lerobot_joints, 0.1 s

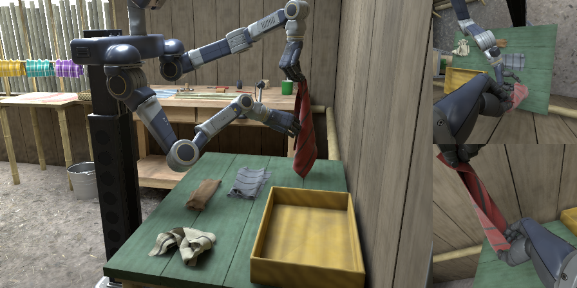R joints 6 43 -54 88 7 -56 98, 592 110 202, 28 77 -58, 94 -34 0, 22, tips 15 29 124, 21 65 125, 4 66 125, -13 66 121, -28 68 109. L joints 1 111 -84 28 98 -112 -108, 608 110 388, 42 39 -82, 60 55 57, 0, tips 16 -38 125, 21 -51 126, 4 -49 126, -12 -47 121, -28 -49 109. Torso joints 571. Base. Camera 684 -1299 580, -26 92 -30, 96 26 -2
{"right_j1.pos": 6.1, "right_j2.pos": 43.0, "right_j3.pos": -54.1, "right_j4.pos": 87.9, "right_j5.pos": 7.0, "right_j6.pos": -55.8, "right_j7.pos": 98.0, "right_grip.pos": 23, "right_thumb_x.pos": 15.2, "right_thumb_y.pos": 28.8, "right_thumb_z.pos": 124.4, "right_index_x.pos": 21.2, "right_index_y.pos": 65.5, "right_index_z.pos": 125.4, "right_middle_x.pos": 4.2, "right_middle_y.pos": 65.7, "right_middle_z.pos": 125.4, "right_ring_x.pos": -12.6, "right_ring_y.pos": 65.7, "right_ring_z.pos": 121.4, "right_little_x.pos": -28.0, "right_little_y.pos": 68.5, "right_little_z.pos": 109.3, "left_j1.pos": 1.3, "left_j2.pos": 111.3, "left_j3.pos": -84.4, "left_j4.pos": 28.5, "left_j5.pos": 97.6, "left_j6.pos": -111.7, "left_j7.pos": -107.7, "left_grip.pos": 0, "left_thumb_x.pos": 15.7, "left_thumb_y.pos": -38.0, "left_thumb_z.pos": 125.0, "left_index_x.pos": 21.5, "left_index_y.pos": -50.8, "left_index_z.pos": 125.8, "left_middle_x.pos": 3.7, "left_middle_y.pos": -48.6, "left_middle_z.pos": 125.8, "left_ring_x.pos": -12.1, "left_ring_y.pos": -47.0, "left_ring_z.pos": 121.4, "left_little_x.pos": -27.9, "left_little_y.pos": -48.8, "left_little_z.pos": 109.1, "t1.pos": 570.6, "forward.pos": 0.0, "left.pos": 0.0, "turn_left.pos": 0.0}

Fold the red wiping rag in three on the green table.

{"right_j1.pos": 6.0, "right_j2.pos": 43.1, "right_j3.pos": -54.0, "right_j4.pos": 87.6, "right_j5.pos": 7.0, "right_j6.pos": -55.7, "right_j7.pos": 98.0, "right_grip.pos": 13, "right_thumb_x.pos": 15.3, "right_thumb_y.pos": 33.8, "right_thumb_z.pos": 124.4, "right_index_x.pos": 21.2, "right_index_y.pos": 60.5, "right_index_z.pos": 125.4, "right_middle_x.pos": 4.2, "right_middle_y.pos": 60.7, "right_middle_z.pos": 125.4, "right_ring_x.pos": -12.6, "right_ring_y.pos": 60.7, "right_ring_z.pos": 121.4, "right_little_x.pos": -27.0, "right_little_y.pos": 62.5, "right_little_z.pos": 109.3, "left_j1.pos": 1.3, "left_j2.pos": 111.3, "left_j3.pos": -84.4, "left_j4.pos": 28.5, "left_j5.pos": 97.6, "left_j6.pos": -111.7, "left_j7.pos": -107.7, "left_grip.pos": 0, "left_thumb_x.pos": 18.1, "left_thumb_y.pos": -65.9, "left_thumb_z.pos": 112.3, "left_index_x.pos": 19.3, "left_index_y.pos": -34.2, "left_index_z.pos": 118.9, "left_middle_x.pos": 4.6, "left_middle_y.pos": -41.0, "left_middle_z.pos": 121.8, "left_ring_x.pos": -12.1, "left_ring_y.pos": -46.9, "left_ring_z.pos": 121.4, "left_little_x.pos": -27.8, "left_little_y.pos": -49.5, "left_little_z.pos": 109.1, "t1.pos": 570.6, "forward.pos": -0.1, "left.pos": -0.2, "turn_left.pos": 0.0}
